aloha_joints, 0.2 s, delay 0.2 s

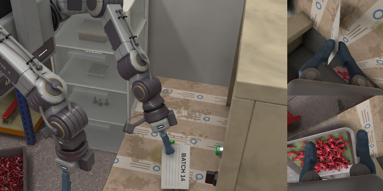R joints 151 6 -5 101 4 -49 -11, 414 -278 191, 0 0 -100, 0 100 0, 72. L joints 119 -16 28 69 16 -15 43, 545 -30 117, 50 -24 -83, -37 81 -45, 2. Torso joints 403. Base. Camera 806 -781 936, -32 71 -63, 91 42 1
[2.082, -0.275, 0.492, 1.204, 0.277, -0.265, 0.748, 0.02, 2.630, 0.105, -0.085, 1.766, 0.077, -0.855, -0.183, 1.00, 0.403, 0.000, 0.000, 0.000]

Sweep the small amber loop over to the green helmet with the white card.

[2.074, -0.282, 0.495, 1.213, 0.297, -0.243, 0.776, 0.00, 2.630, 0.106, -0.085, 1.766, 0.077, -0.855, -0.184, 1.00, 0.403, 0.000, 0.000, 0.000]
